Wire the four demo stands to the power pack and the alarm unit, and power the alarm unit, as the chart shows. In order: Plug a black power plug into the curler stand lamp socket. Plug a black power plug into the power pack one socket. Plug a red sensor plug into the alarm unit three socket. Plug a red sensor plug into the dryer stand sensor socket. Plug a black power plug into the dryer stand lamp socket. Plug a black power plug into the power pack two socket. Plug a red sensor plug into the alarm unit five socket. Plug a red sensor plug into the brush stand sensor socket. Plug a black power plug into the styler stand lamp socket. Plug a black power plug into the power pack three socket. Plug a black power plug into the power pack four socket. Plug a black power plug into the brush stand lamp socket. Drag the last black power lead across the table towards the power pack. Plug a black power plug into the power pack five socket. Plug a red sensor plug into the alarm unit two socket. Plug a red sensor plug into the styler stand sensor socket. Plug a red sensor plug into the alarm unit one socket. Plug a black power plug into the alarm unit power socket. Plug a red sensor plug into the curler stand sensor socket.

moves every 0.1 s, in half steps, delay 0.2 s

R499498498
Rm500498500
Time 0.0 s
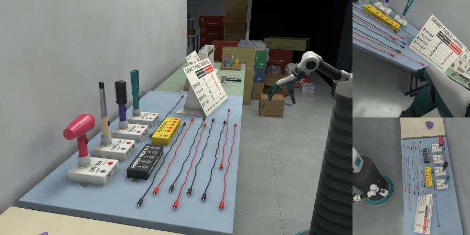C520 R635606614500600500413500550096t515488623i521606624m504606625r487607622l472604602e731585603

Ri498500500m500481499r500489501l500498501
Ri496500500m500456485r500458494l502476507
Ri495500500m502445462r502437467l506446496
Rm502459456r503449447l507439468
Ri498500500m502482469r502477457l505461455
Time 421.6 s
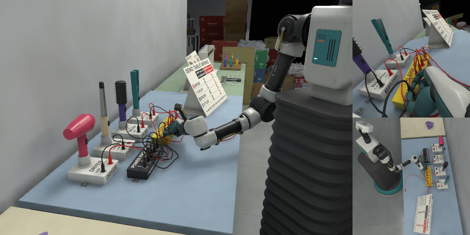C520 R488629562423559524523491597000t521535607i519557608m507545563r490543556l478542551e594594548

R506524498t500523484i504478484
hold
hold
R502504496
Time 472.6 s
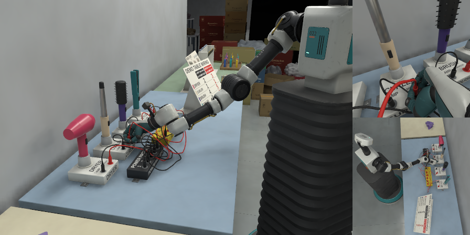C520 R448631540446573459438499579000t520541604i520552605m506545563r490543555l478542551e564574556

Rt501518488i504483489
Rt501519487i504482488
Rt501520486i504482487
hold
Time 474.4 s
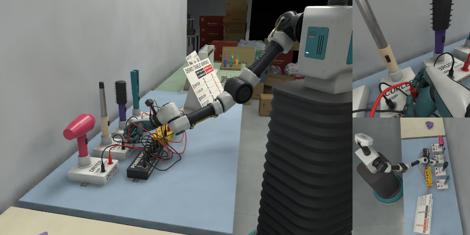C520 R449628542442568454438501579011t517529606i517566608m507543575r490540566l478539559e568578559

hold
hold
hold
R503496498t500502499i500498499
Rt500506498i501494498m500500497r500500498l500500498
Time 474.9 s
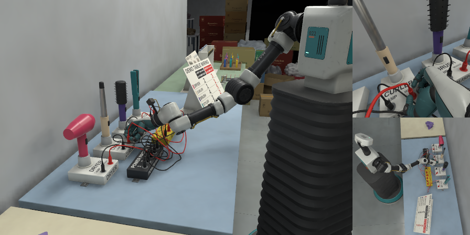C520 R449628542442567454438501579011t517529606i517565608m507543575r490540566l479539560e569579560

Rt500505500i501495500m499500500r500499500l500499500
Ri500496501r500500501
Ri500496501m500500501r500500501l500500501
Rt500496500i500495500
Rt500496500i501495500
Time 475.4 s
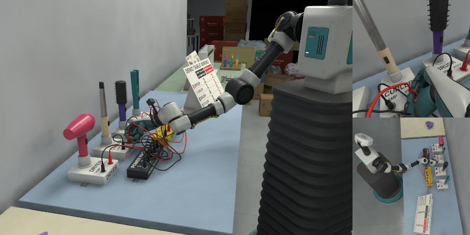C520 R450628542442567454439501579003t517534606i518560608m506543574r490540566l479538559e569579560

Rt501502499i501497498
R502496499t501510496i502493495m500500498r500500497l500500498
Rt501516493i502488492m500500497l501500497
Rt501514493i502487492m500500497r500500497
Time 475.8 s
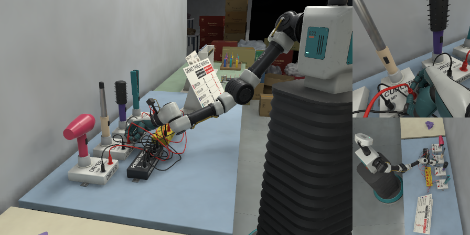C520 R449628542442567454439501579004t518531606i519556608m506543574r490540566l479539560e569579560

Rt501515493i501486491m500500497r500500497l501501497
Ri501485491m500500497r500500497
Ri501485490m500500497r500500497l500500498
Rm500500497r500500497l500500498
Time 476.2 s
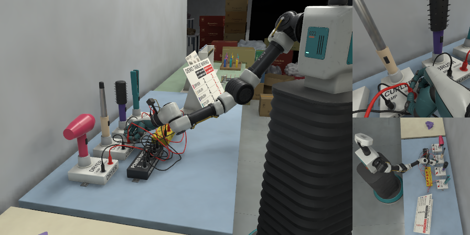C520 R449628542442567454438501579000t517535606i520557608m506543570r490540562l479540556e569579560

hold
Rm500500497r500501497l500501498
R504500499t503521487i504480485l500501498
R504504499t503522485i504478483m500501498
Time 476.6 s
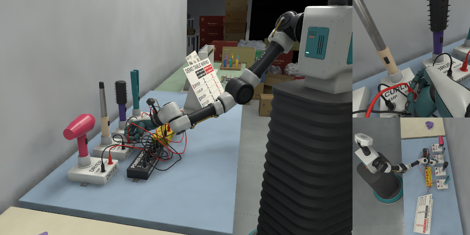C520 R449628542442567454439501579001t517534606i520557608m506543567r490540559l479540554e569579560

R507510500t504524484i505477482m500501498r500501499l500501499
R510516500l500501499
R513522500m500501499r500501499
R513526500i505477483r499501499
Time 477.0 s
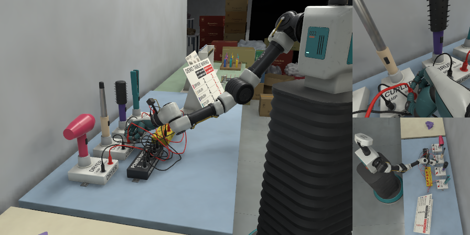C520 R449628542441566454438501579001t517534606i519557608m506544564r490541557l478541552e569579560

R512528499r499502499
R509526498
R509520498
hold
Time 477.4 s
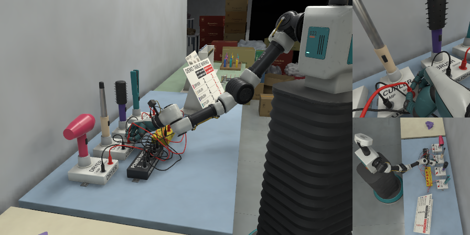C520 R450630543441566454439500579002t521534607i519557608m506545563r490543556l478542551e569579560

R510520497
hold
hold
R506508498
R504498499i505478484
